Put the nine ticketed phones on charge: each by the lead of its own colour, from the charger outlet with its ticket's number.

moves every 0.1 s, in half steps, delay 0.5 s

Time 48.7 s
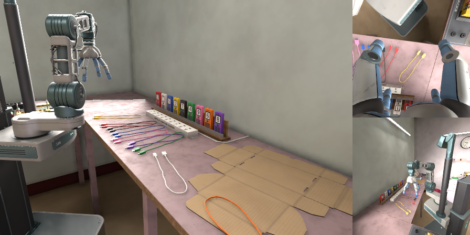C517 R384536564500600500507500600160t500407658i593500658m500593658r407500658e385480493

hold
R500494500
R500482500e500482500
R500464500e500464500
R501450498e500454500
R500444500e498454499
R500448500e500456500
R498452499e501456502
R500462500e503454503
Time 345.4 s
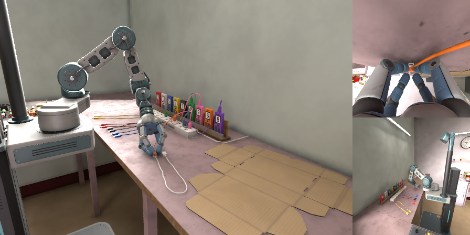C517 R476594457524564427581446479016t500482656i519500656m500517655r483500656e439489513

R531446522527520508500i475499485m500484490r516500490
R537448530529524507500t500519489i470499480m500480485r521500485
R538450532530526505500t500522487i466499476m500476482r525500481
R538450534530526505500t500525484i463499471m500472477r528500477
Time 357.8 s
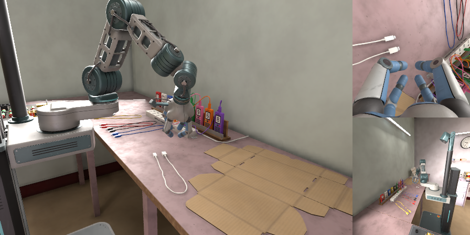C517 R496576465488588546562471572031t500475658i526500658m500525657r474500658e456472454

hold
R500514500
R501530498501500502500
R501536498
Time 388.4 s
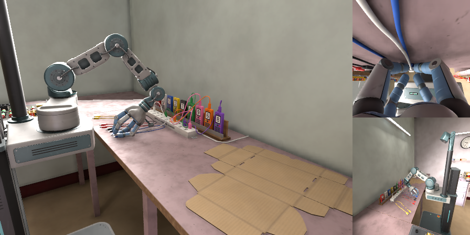C517 R428594507430564469488446417018t500481655i519500655m500519656r481500655e430496516

hold
hold
hold
hold
Ri487501493
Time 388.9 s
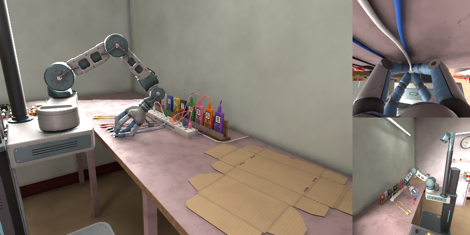C517 R428594507430564469488446417009t500482655i517500655m500511652r489500652e430496516

hold
Rt500511495i478501487m500487492r513500492
Rt500521487i465501473m500474480r526500480
R501500498t500524484i460501467m500470474r530500474
R499492498501500496500t500525483i460501466m500470474r531500474
R498476501503500490500t500525484i461501468m500470475r530500475
R499456510507500483500i461501467
R505442525511498478500i461501467
R513436546512498474500i461501467
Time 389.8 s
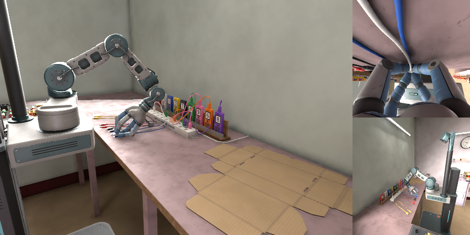C517 R428594507430564469488446417006t500483654i516500654m500509651r491500651e430496516

R520436565513498471500i460501467
R526436579516496467500i460501467
R527436583519496466500i460502467
R528438586519496466500i460502467e445472494
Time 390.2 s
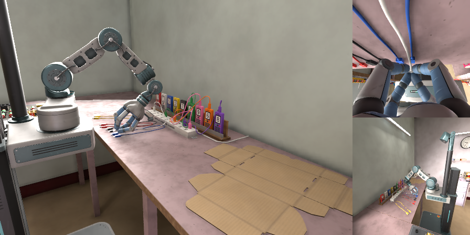C517 R428588508436572471483451415006t500483654i516500654m500508651r492500651e424491514

R528438586519496466500i460502467e447480495
R528440586518496468500i460502467
R530442586518496468500i460502466
R530446586519496466500i460502466
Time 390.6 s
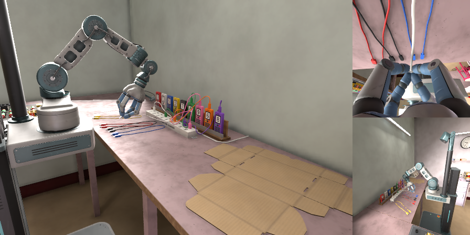C517 R433575523455587478476465410006t500483654i516500654m500508651r492500651e410479512

R530456586519496466500i460502466
R528472586519496466500i460502466
R530488586521496467500i460502466
R530498586521496467500t501525485i460502466
